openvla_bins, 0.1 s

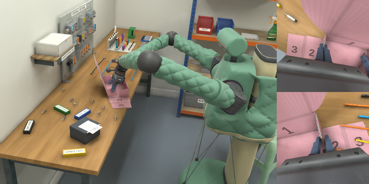R -201 -75 2208, -66 72 22, -22 -47 86, 16. L -169 -13 2005, -37 85 37, -22 -47 86, 2. Base. Camera 990, 6 -88 -46

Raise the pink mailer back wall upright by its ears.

128 128 128 128 128 128 38 128 128 128 128 128 129 0 128 128 128
